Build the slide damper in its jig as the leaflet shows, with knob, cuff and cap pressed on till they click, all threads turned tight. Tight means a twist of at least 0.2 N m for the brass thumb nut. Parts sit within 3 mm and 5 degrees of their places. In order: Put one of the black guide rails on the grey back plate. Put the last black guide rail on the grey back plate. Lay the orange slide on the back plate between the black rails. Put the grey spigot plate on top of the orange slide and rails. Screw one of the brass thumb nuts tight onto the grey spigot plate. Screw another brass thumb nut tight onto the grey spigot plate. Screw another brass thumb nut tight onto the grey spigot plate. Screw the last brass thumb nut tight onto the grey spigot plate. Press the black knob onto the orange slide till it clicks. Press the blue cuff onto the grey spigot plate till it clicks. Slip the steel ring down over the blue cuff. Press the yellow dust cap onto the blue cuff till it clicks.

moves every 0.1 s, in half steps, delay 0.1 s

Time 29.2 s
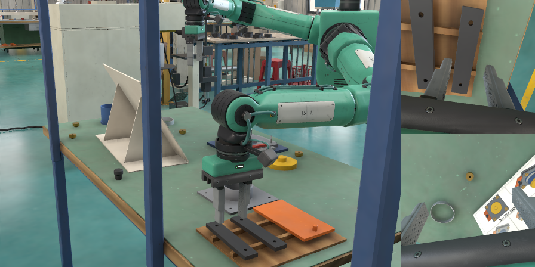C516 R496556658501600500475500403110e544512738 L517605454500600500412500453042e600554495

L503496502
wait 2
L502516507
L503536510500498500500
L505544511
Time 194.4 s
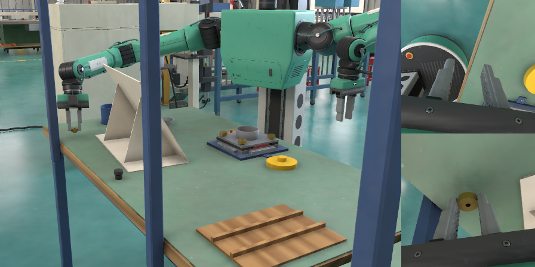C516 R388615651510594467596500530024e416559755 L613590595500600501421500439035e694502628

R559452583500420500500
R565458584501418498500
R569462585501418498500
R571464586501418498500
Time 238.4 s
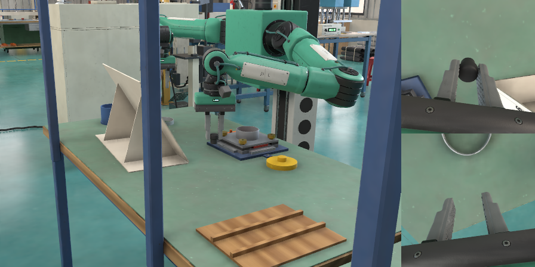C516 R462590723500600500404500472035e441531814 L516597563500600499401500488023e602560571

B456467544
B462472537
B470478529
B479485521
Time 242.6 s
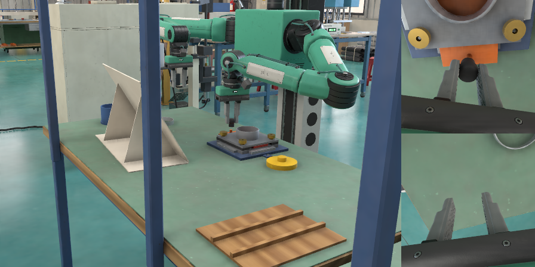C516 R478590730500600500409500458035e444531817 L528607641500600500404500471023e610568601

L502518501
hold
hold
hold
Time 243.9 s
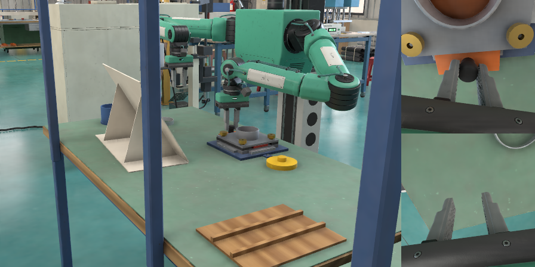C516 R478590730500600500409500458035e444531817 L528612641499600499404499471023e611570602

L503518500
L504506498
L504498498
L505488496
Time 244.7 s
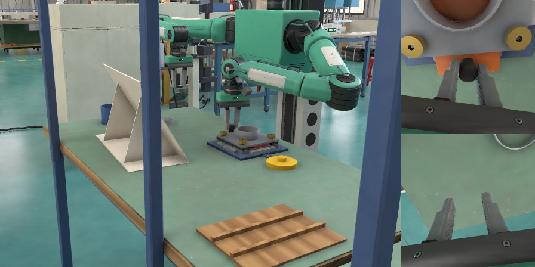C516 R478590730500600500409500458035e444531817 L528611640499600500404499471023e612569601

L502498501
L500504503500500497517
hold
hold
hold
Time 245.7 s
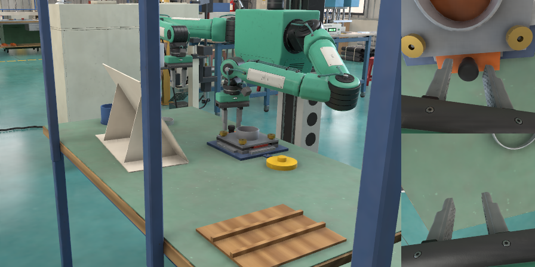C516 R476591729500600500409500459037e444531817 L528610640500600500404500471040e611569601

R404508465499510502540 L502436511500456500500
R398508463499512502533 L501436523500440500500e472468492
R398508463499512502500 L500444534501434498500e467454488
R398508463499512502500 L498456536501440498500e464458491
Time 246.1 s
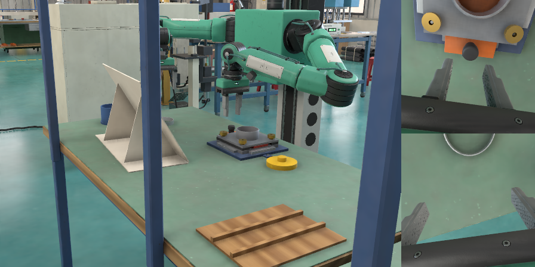C516 R457592721500600500406500466110e443533814 L528597643500600500416500445040e608564600

R398508463499512502500 L501470533501452498500e472470494
R397508462500512500500 L502482521500472500500e482482497
R400508461500512503500 L501492508500490500500
R400510461500512503500 L502498501
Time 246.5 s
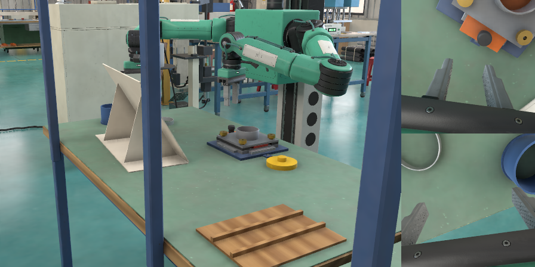C516 R435594712501600500403501474110e443534806 L527590649500600500440500420040e602557598

R406512463499510502500
R420510471499508502500
R443506480499506502500
R471500489
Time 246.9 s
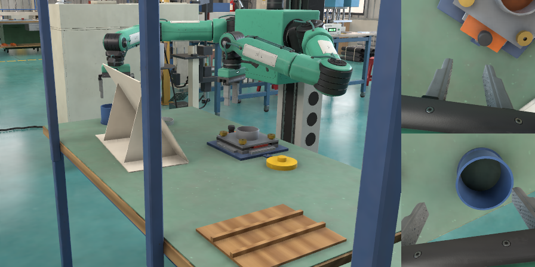C516 R415597704501600500402501481110e443536794 L527590649500600500440500420040e602557598

R492498497
hold
hold
R499522502
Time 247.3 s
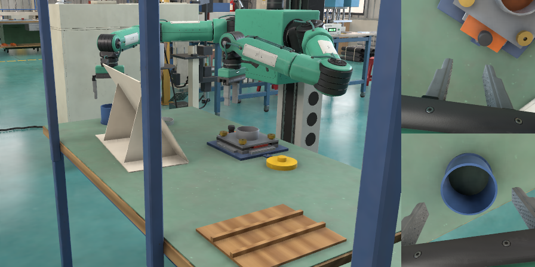C516 R411598703500600500402500483110e443537791 L527590649500600500440500420040e602557598

R499546502
R500556503
R502552501
R502548501
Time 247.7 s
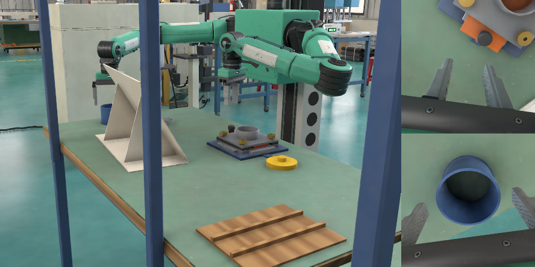C516 R411605703500600500402500483110e443540790 L527590649500600500440500420040e602557598

R502540501e503516490
R500522503
R502506501
hold
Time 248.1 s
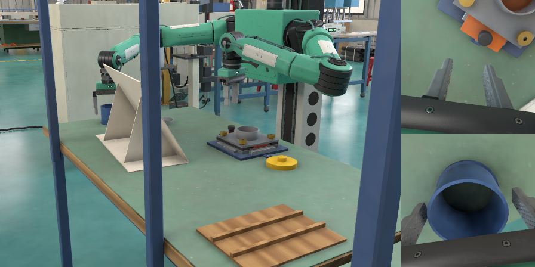C516 R410614703500600500402500483110e444544789 L527590649500600500440500420040e602557598

R503498502500500500460
R503498502500500500460
R500498503500500500460
R500498503499500502460
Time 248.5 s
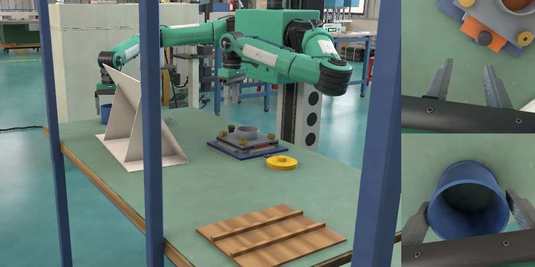C516 R411614703500600500402500483086e444544789 L527590649500600500440500420040e602557598

R502498501499500502490
R502498501500500500490
R502498501500500500490
hold
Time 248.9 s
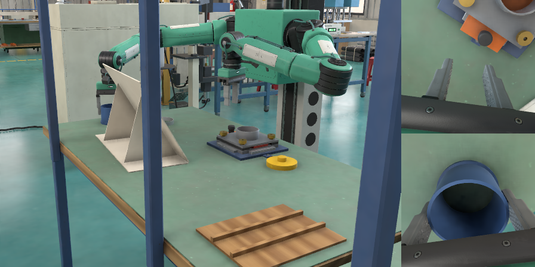C516 R411614703500600500402500483085e444544790 L527590649500600500440500420040e602557598

hold
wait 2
R512472501
R526448502
R556440501500498500500
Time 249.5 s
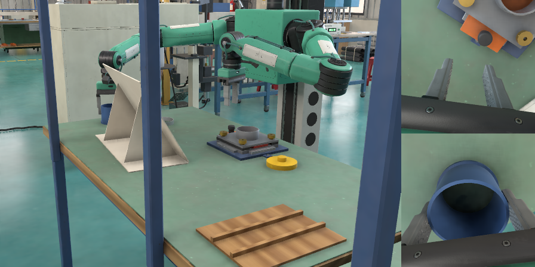C516 R411613703500600500401500483085e444543790 L527590649500600500440500420040e602557598

R584450500
R598462498500498500500
R603468498
R606476498501498498500
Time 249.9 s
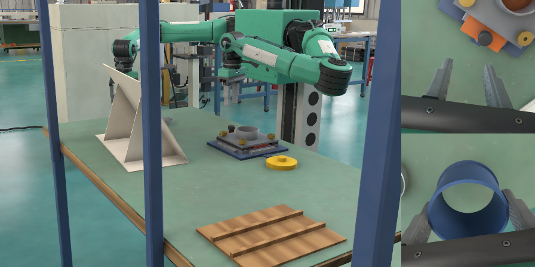C516 R427602703499600500402499482085e443538795 L528590649500600500440500420040e603557598

R607478496
R606480494
R605482492e500490480
R607482486e502488470
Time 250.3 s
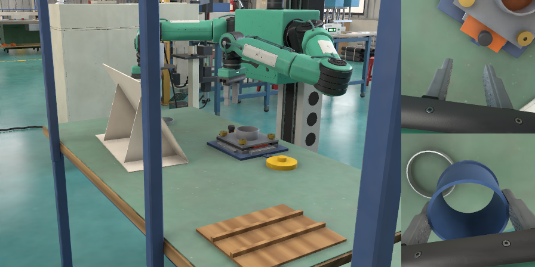C516 R449597702499600500402499481085e443536795 L527590649500600500440500420040e602557598

R603482481498502499500e504490461
R602484476
R593486474498502499500
R578490478501502498500
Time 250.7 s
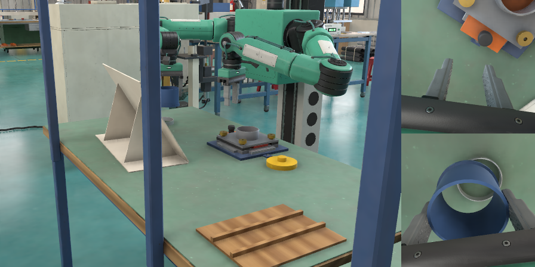C516 R471594698499600500402499482085e444533788 L527590649500600500440500420040e602557598

R559492487501502498500
R532494494
hold
hold
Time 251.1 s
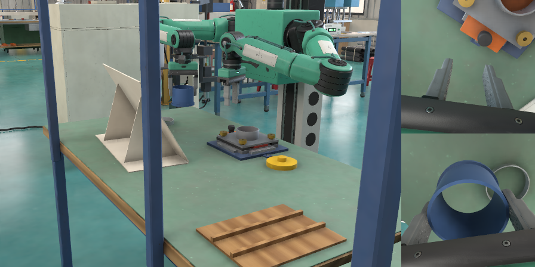C516 R484593695500600500401500483085e445533780 L528590649500600500440500420040e602557598

R500498503
B500501501
B501507509
B503517523
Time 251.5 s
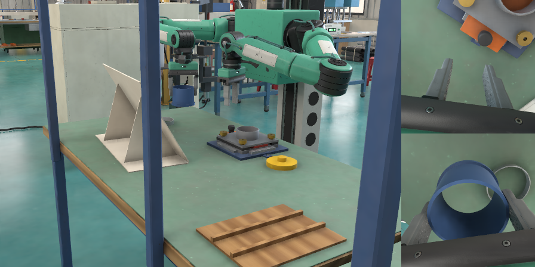C516 R484593695500600500401500483085e445533779 L528590649500600500440500420040e603557598

B505530539
B507541553
B508548563
B508552569
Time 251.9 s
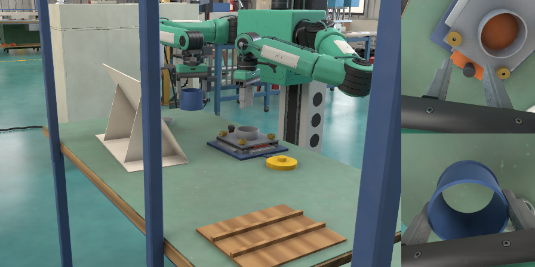C516 R495593674500600500404500472085e448533753 L544590632500600500449500414040e624557590

B507553569
B507550566
B506543558
B505534546
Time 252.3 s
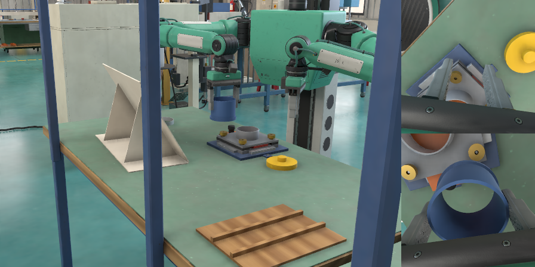C516 R525593635500600500411500454085e462532704 L580591605500600500468500405040e667557580

B504523531
B502510514
hold
hold
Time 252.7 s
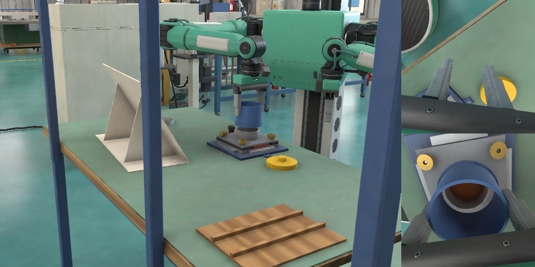C516 R542593619499600500416500445085e472533683 L600591594500600500477500403040e688557578

hold
hold
hold
hold
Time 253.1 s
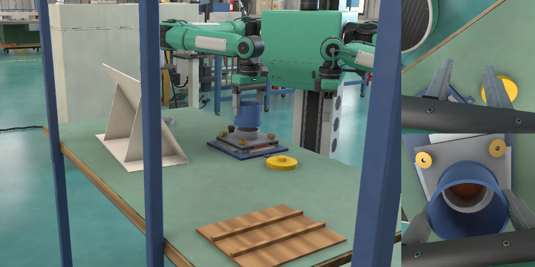C516 R541593620500600500416500445085e472533683 L599590595500600500477500403040e688557578

hold
hold
hold
hold
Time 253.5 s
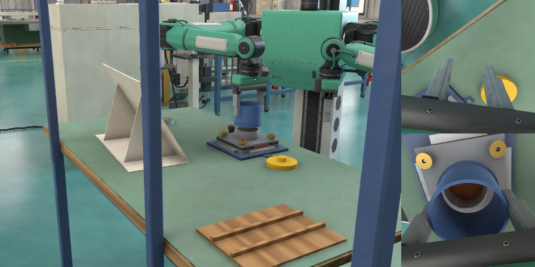C516 R541593620500600500416500445085e472533683 L599590595500600500477500403040e688557578

R503510510
R503520517
R501522516
R500518507
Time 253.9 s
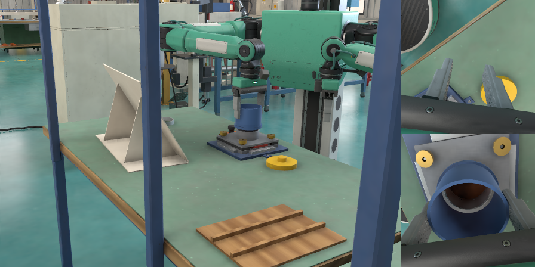C516 R541596622500600500416500445085e471534683 L599590595500600500477500403040e688557578

R500518503
R500518503
hold
hold
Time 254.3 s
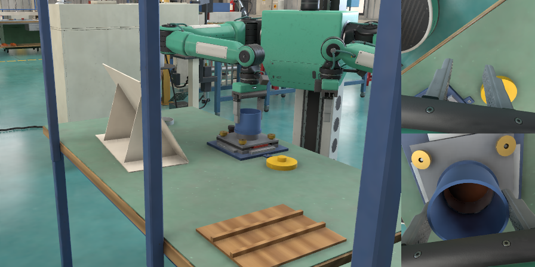C516 R541600622500600500416500445085e471536683 L599590595500600500477500403040e688557578

L500498503
R499498502
R499500502
R499514502
R500528503
R500530503
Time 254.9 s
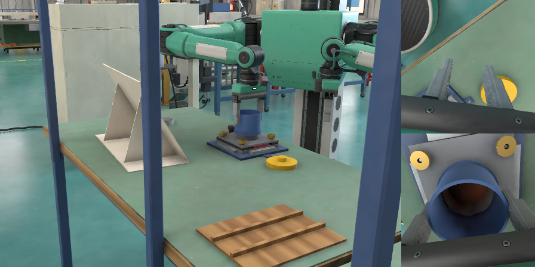C516 R541601622500600500416500445085e471537683 L599590595500600500477500403040e688557578

R500524503
R500522503
R500530503
hold
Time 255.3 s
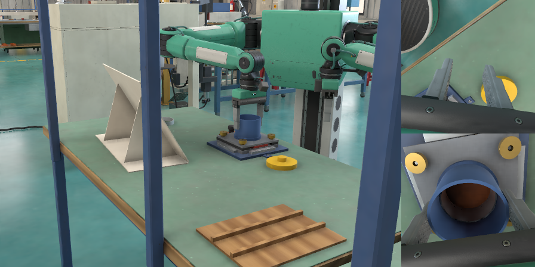C516 R541605622499600500416499445085e472539683 L599590595500600500477500403040e688557578

R500530503
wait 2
R500512503
R500496503
R500492503
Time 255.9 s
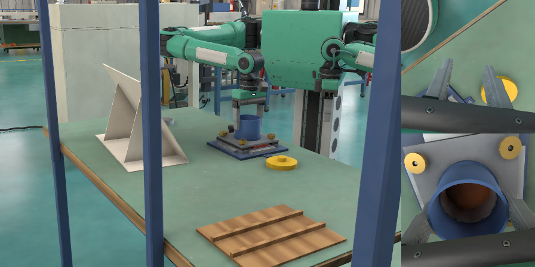C516 R541605622500600500416500445085e472540683 L599591595500600500477500403040e688557578

hold
hold
hold
R500494503
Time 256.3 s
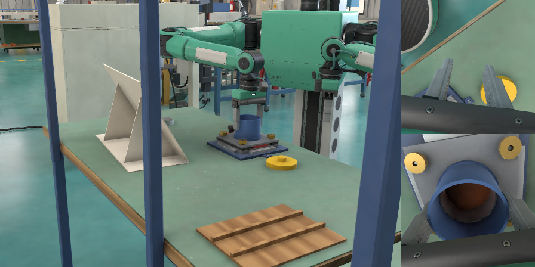C516 R541605622500600500416500445085e471540683 L599590595500600500477500403040e688557578

R500498503500500500515
hold
hold
hold
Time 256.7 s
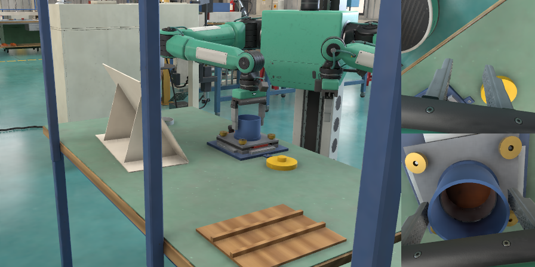C516 R541605622500600500416500445100e471540683 L599590595500600500477500403040e688557578

hold
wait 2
R500470503
R499442504
R494430508
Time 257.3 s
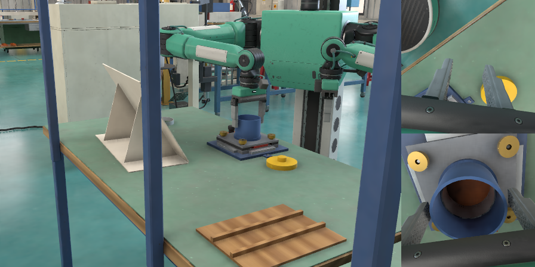C516 R541601622500600500416500445100e471538683 L599590595500600500477500403040e688557578

R485434517
R463458540
R440484565e452488579
R428506578 Le498500499
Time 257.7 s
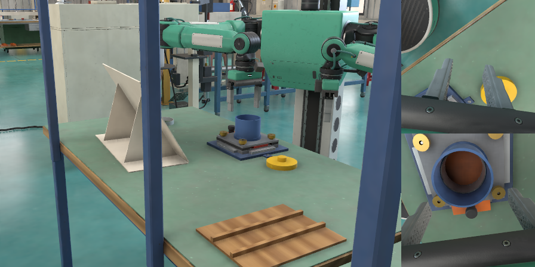C516 R536590628500600500416500445100e468532688 L599591595500600500477500403040e688557578

R425520582500500500510e452512603
R425530579e459516606 Le496508499
R427526576e465510608
R428532578e472516609
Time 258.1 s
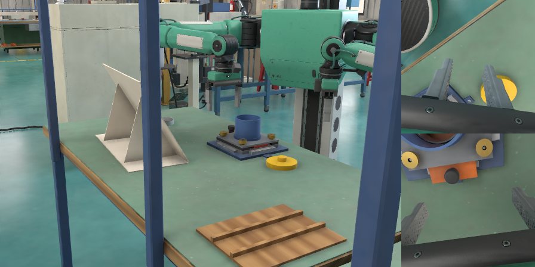C516 R519594644500600500416500445110e457533710 L599591595500600500477500403040e688556578

R426528577
R426526577
R426522577
R424516576
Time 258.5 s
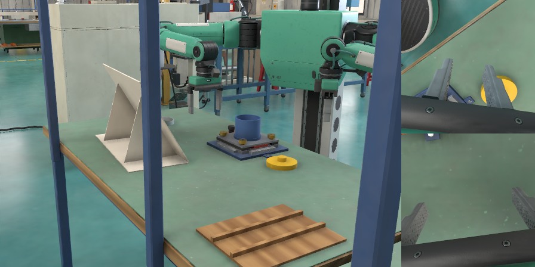C516 R503600660500600500416500445110e452536735 L599590595500600500477500403040e688557578

R423512578
R424512580
R425514579
R426514577
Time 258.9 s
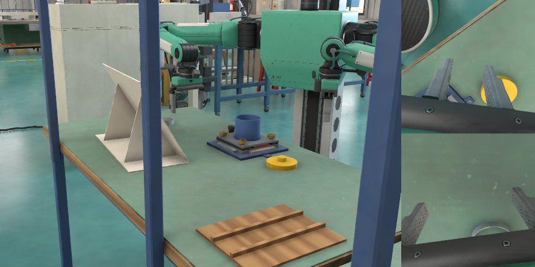C516 R488603674500600500416500445110e454538761 L599590595500600500477500403040e688557578

R426516577
R429516577
R432516572
R443512560
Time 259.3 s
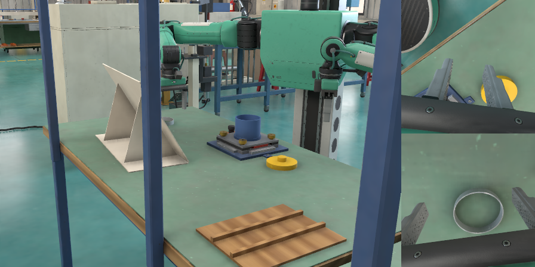C516 R470607692500600500416500445110e461537783 L599590595500600500477500403040e688557578

R457508545
R479504525
R494500508
hold
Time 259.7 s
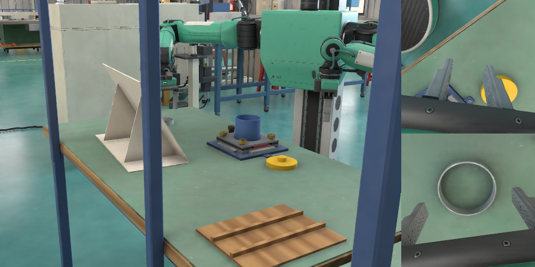C516 R462609700500600500416500445110e466537792 L599590595500600500477500403040e688557578

hold
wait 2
R503498500
R504498498
R504498498
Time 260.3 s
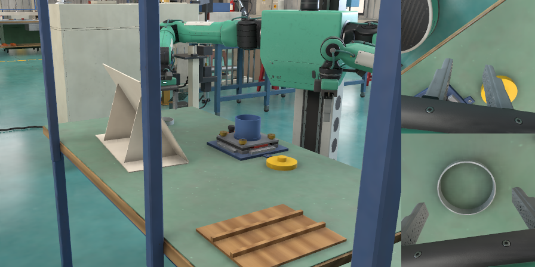C516 R462609700500600500416500445110e466537792 L599590595500600500477500403040e688557578

hold
hold
R502516504
R502536507
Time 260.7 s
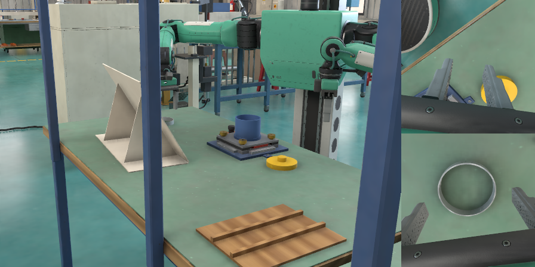C516 R462609700500600500416500445110e466537792 L599590595500600500477500403040e688557578

R502544507
R502540504
R502534501
R502528501
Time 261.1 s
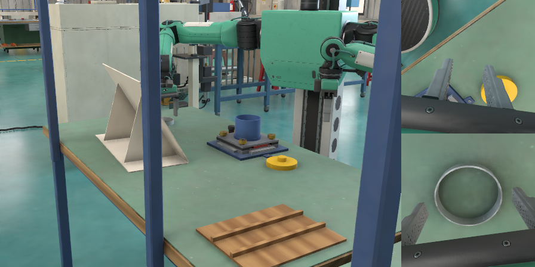C516 R463618701500600500416500445110e465538791 L599590595500600500477500403040e688557578

R502516501
hold
hold
R502496501502500501460
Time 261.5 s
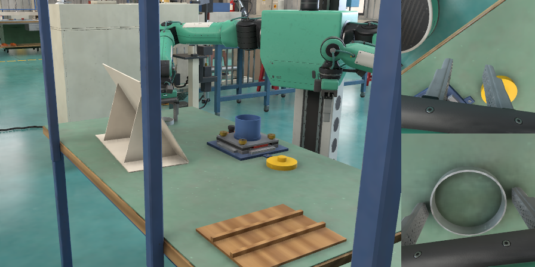C516 R463622701500600500416500445110e465538790 L599590595500600500477500403040e688557578

R502498501502500501460
R503498500500500500460
R502498501500500500490
R502498501500500500490
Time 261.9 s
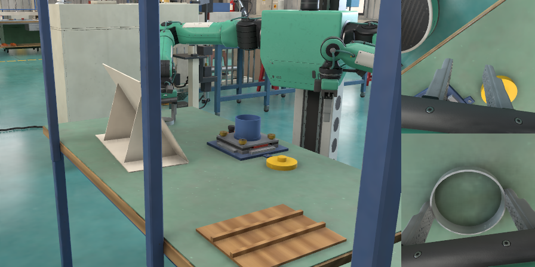C516 R463622701500600501416500445090e464538790 L599590595500600500477500403040e688557578

R502498501500500500490
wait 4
R510472493
R524446481
R547440460e484492471 Le498498499
R567450442
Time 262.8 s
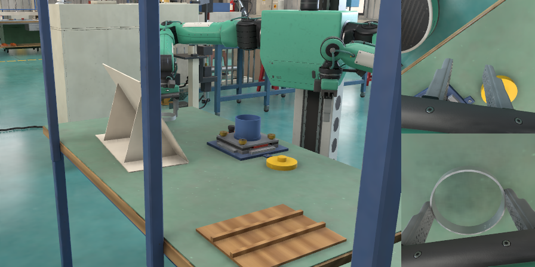C516 R466615698500600500416500446090e464538789 L599590595500600500477500403040e688557578

R577458432
R581464430
R581468430498498499500
R581470430e470492399
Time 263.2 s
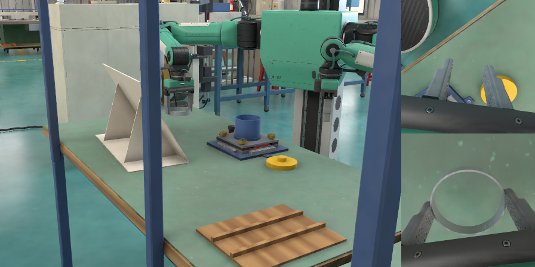C516 R482607684500600501416500445090e458538775 L599590595500600500477500403040e688557578

R581472430
R581470430
R579466429
R578462428
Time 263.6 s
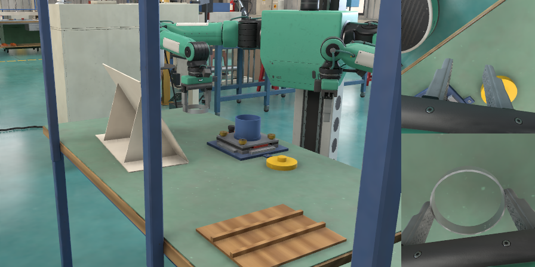C516 R499601669500600500417500445090e453536752 L599590595500600500477500403040e688557578

R574460426
R572462426e511480379 Le498498499
R571466423e520480378
R571474420e526484383 Le497504500
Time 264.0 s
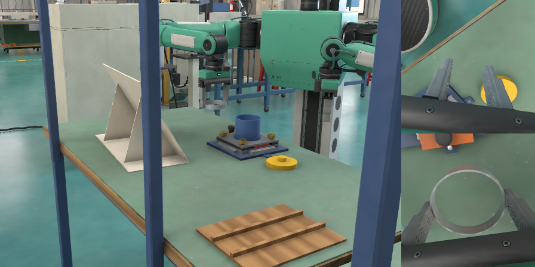C516 R515593653500600501417500445090e454534726 L599590595500600500477500403040e688557578

R570486418
R569494416
R567496415
R564502423
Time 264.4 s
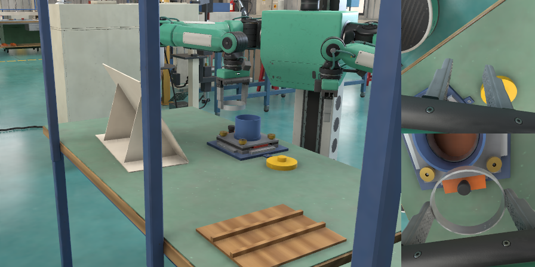C516 R530590635500600501417500445090e461531701 L599590595500600500477500403040e688557578

R554504436
R539504454
R519502477498502499500
R506500495
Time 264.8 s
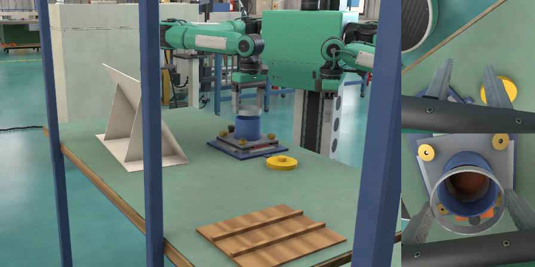C516 R541591622500600501417500445090e471532684 L599590595500600500477500403040e688557578

hold
hold
hold
hold
R496498505
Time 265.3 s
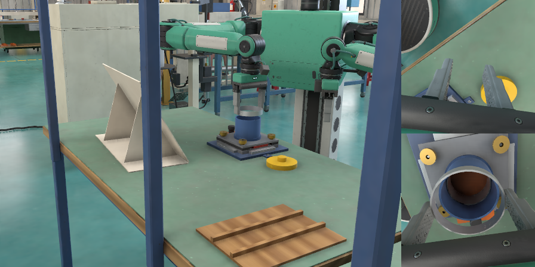C516 R542591622500600500416500445090e471533683 L599590595500600500477500403040e688557578

R495498506
hold
hold
hold
R502504497510500507500
